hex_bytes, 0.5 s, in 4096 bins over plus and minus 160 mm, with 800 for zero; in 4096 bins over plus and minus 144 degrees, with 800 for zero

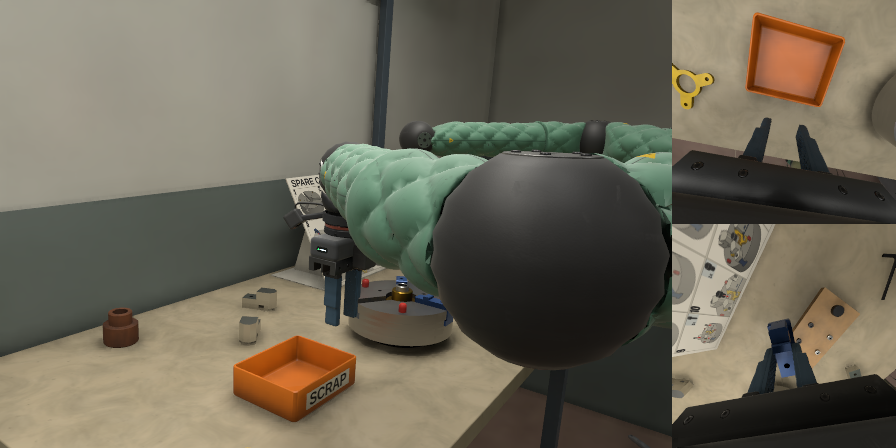R 202 279 1372, 0 100 0, 99 0 17, 23. L 23 300 781, 0 100 0, 58 0 81, 36. Base. Camera 451, 1 21 98, 100 -5 0

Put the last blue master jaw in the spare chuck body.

27E3FF8067FB803962FF68007FF800800800800AC9800800800
